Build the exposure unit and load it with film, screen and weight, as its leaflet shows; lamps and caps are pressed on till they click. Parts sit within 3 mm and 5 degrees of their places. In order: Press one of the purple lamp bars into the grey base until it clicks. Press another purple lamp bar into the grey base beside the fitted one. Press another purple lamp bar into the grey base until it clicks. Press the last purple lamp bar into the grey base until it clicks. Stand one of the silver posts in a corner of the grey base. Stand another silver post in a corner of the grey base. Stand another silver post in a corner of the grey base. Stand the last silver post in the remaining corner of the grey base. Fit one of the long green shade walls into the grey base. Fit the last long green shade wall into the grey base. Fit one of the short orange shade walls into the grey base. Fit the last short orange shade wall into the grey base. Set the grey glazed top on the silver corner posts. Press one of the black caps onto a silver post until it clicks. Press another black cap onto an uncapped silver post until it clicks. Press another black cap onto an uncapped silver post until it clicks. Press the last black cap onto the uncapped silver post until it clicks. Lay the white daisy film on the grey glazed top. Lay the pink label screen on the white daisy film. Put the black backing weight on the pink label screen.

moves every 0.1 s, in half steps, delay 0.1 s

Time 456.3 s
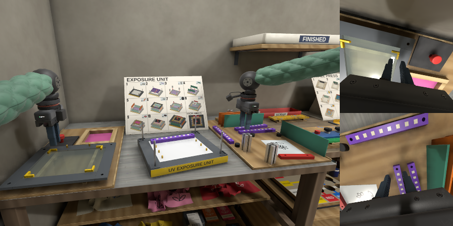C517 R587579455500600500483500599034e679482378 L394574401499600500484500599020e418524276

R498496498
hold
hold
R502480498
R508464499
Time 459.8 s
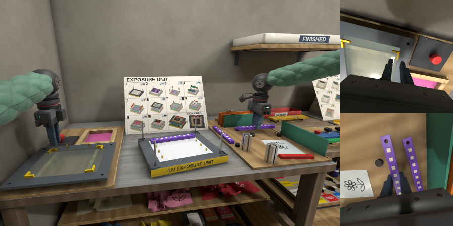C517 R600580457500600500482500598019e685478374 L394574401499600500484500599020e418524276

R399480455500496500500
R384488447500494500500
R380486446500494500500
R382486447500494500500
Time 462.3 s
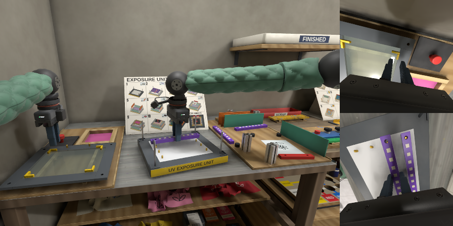C517 R504577416499600500468500595019e628507389 L394574401499600500484500599020e418524276

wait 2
R500502498
R500508498
R501512496
R500514498
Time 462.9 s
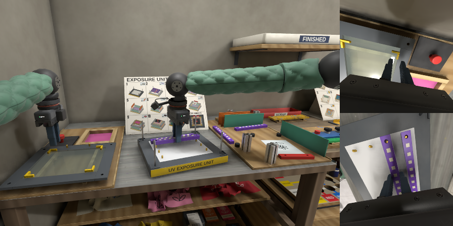C517 R504578416499600500468500595019e628507389 L394574401499600500484500599020e418524276

R500508498
hold
hold
R500504498
R500512498
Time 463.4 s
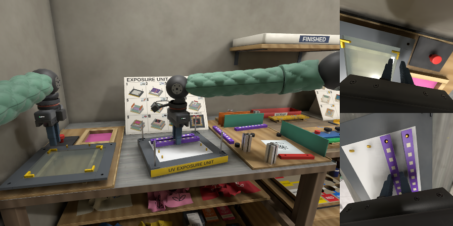C517 R504580416499600500468500595019e628508389 L394574401499600500484500599020e418524276

R500516498
R500518498
R500518498
R500516498
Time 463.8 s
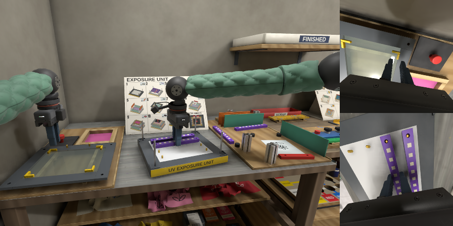C517 R504582416499600500468500595019e627509388 L394574401499600500484500599020e418524276

R500506498
R500494498
R500492498
R500490498
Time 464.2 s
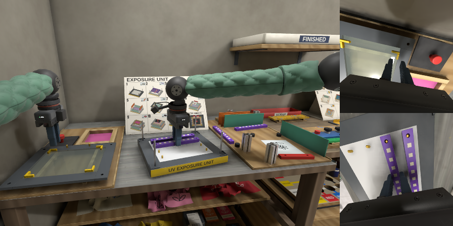C517 R504582416500600500468500595019e627509388 L394575402499600500484500599020e419524277

hold
hold
R501494496
hold
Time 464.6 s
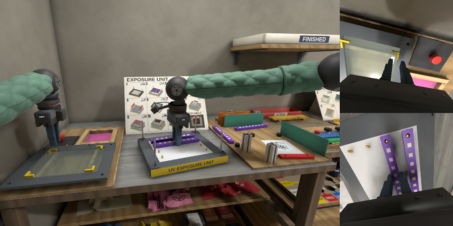C517 R504582416499600500468500595019e628509388 L394574401499600500484500599020e418524276

hold
hold
R500496498
hold
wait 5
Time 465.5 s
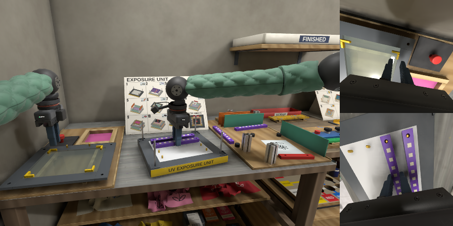C517 R504582416499600500468500595019e628509388 L394574401499600500484500599020e418524276

hold
hold
R500496498500500500510
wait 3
R501488496
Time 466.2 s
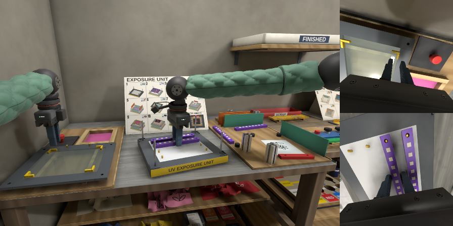C517 R505582416499600500468500595029e628509388 L394574401499600500484500599020e418524276

R500470498
R511458506
R530460516
R556468530
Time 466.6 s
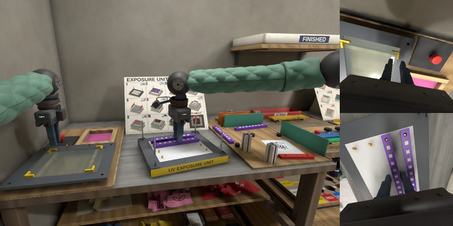C517 R506576417499600500468500595029e629507389 L394574401499600500484500599020e418524276

R586480547
R605490557500502500500
R614494563
R612494563
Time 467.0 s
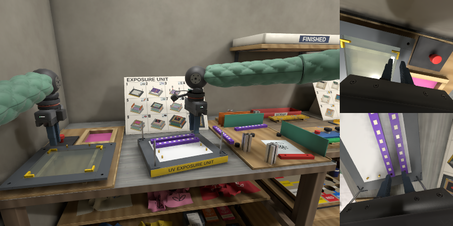C517 R529573430499600500469500595029e648499388 L394574401499600500484500599020e418524276

R611492560500502498500e558464492
R612492563
R610492562
R612494563500502500500
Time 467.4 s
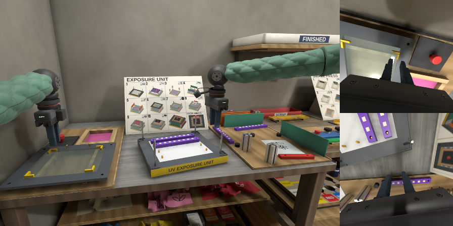C517 R550572442500600500469500595029e659492386 L394574401499600500484500599020e418524276

R614492563
R614492561
R611492560502502500500
R610492562e523478493
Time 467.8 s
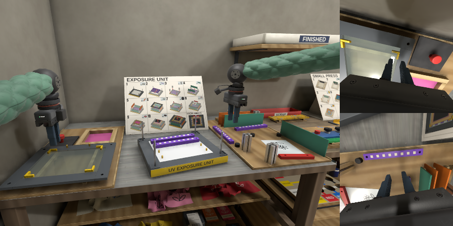C517 R577571458499600500471500596029e674483380 L394574401499600500484500599020e418524276

R612494563e517480496
R605496558e508488499
R585502544500502498500
R555512528
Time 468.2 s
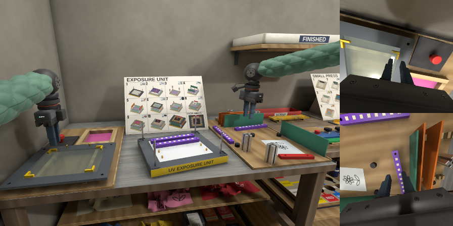C517 R597571469499600500471500596029e679478379 L394574401499600500484500599020e418524276

R530524514
R512524504
hold
R498498498
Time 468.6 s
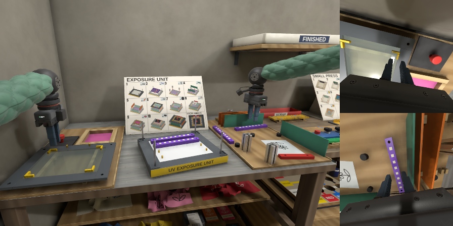C517 R603576473500600500472500596029e679479378 L394574401499600500484500599020e418524276

hold
hold
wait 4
R498506498
R498518498
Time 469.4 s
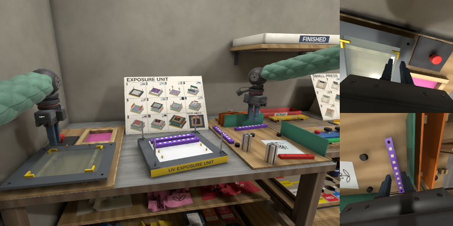C517 R603576473500600500472500596029e679479378 L394574401499600500484500599020e418524276

R498534498
R500540498
R501534496
R501522496
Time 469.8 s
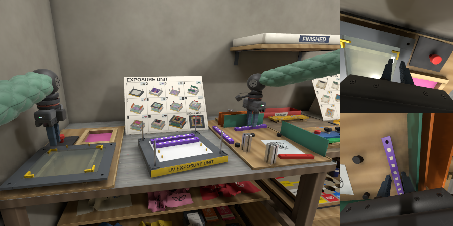C517 R603585473500600500472500596029e676484378 L394574401499600500484500599020e418524276

R498508498
R498500498
hold
hold
hold
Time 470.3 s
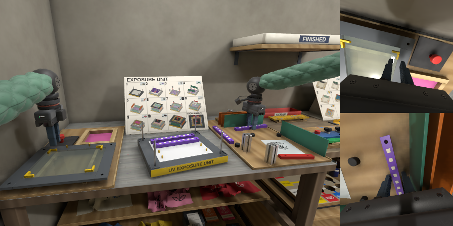C517 R603587473500600500472500596029e676485378 L394574401499600500484500599020e418524276

R500494498500500500471
hold
hold
R501496496
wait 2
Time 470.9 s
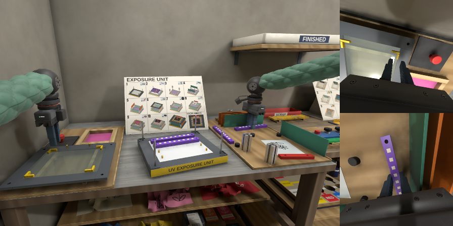C517 R603587473500600500472500596019e676484378 L394574401499600500484500599020e418524276

R498486498
R498470498
R486460488
R466458473
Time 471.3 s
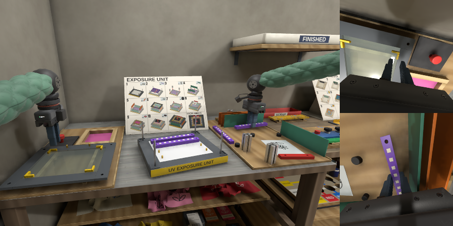C517 R602582472500600500472500596019e677483378 L394574401499600500484500599020e418524276

R440466455500498500500
R414478437e476512513
R396486424
R390486422500498500500
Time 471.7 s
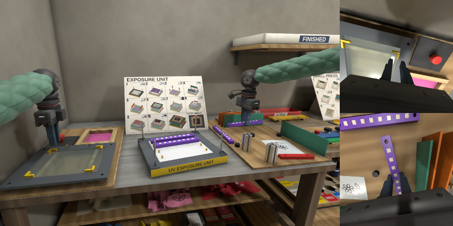C517 R588578462500600500471500596019e677482379 L394574401499600500484500599020e418524276

R390488422
R390488422
R392486422
R390486420500498502500e441536520
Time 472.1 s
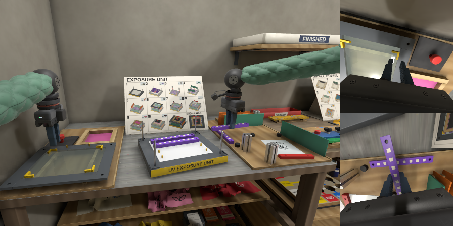C517 R564576445500600500470500596019e670487381 L394574401499600500484500599020e418524276

R392488422e434536521
R392488422500498500500e428540520
R392488422e422544519
R390486422e417544518
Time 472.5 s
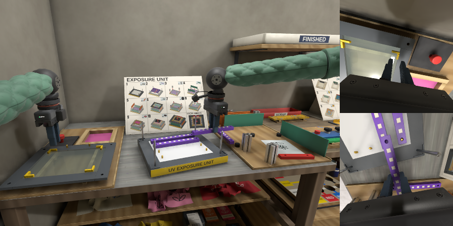C517 R541574429500600500469500595019e659494384 L394574401499600500484500599020e418524276

R392486422
R396488422500498500500
R405492430
R421500444
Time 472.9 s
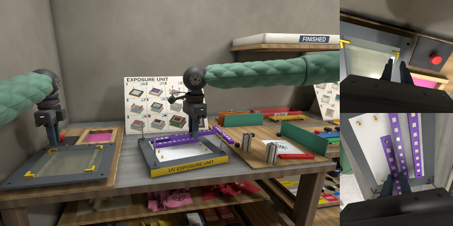C517 R517572412500600500468500595019e643502388 L394574401499600500484500599020e418524276

R447510462
R473524478
R493522491
R499510496
